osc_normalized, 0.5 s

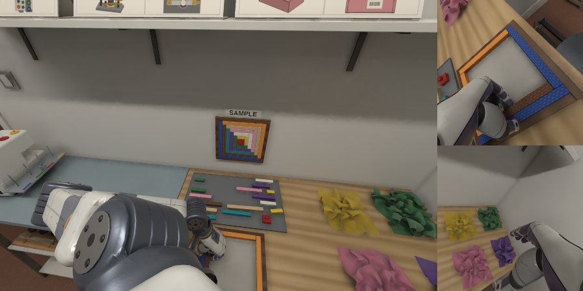R 594 35 523, 0 0 -100, 100 0 0, 96, tips 15 -12 123, 21 106 124, 4 106 125, -13 107 122, -28 104 102. L 220 363 34, -27 22 -94, -73 59 35, 13, tips 15 -28 124, 15 -68 125, 7 -43 74, -10 -40 66, -21 -39 59. Base. Camera 95 75 739, 42 70 -58, 86 -52 0

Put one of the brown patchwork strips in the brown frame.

[0.000, 0.000, 0.000, 0.000, 0.000, 0.000, -1.00, 0.000, 0.000, 0.000, 0.000, 0.000, 0.000, 0.000, 0.000, 0.000, 0.000, 0.000, 0.000, 0.000, 0.000, 0.000, 0.039, -0.033, 0.008, 0.000, 0.000, 0.000, 0.75, 0.000, 0.000, 0.000, 0.000, 0.000, 0.000, 0.000, 0.000, 0.000, 0.000, 0.000, 0.000, 0.000, 0.000, 0.000, 0.000, 0.000, 0.000]
